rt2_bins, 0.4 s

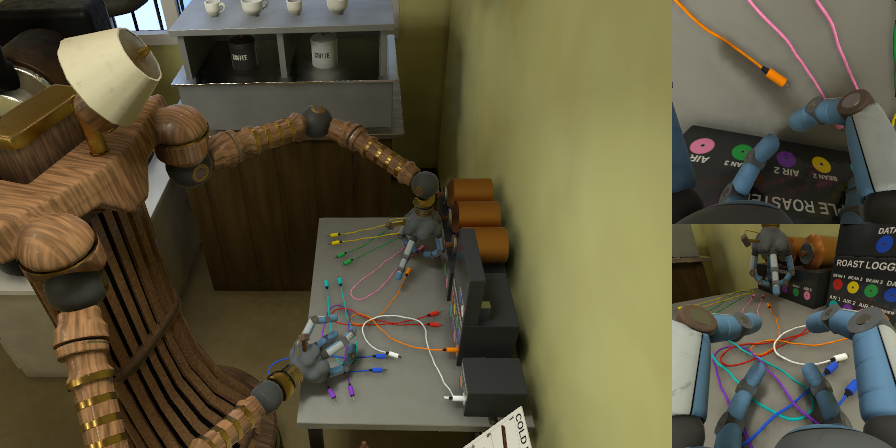R 570 89 97, 41 91 -5, 63 -33 -71, 76, tips 0 -48 179, 48 0 179, 0 47 179, -47 0 179. L 710 501 72, 0 0 -100, -96 28 0, 23, tips 0 21 163, 146 0 157, 0 -21 163, -139 8 163. Base. Camera 921 -841 1328, -27 72 -64, 95 32 -5

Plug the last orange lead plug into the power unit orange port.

0 128 128 128 128 128 128 155 128 128 128 128 128 128 128 128 128 128 128 128 116 123 114 128 128 143 225 128 128 128 128 128 128 128 128 128 124 124 124 128 128 128
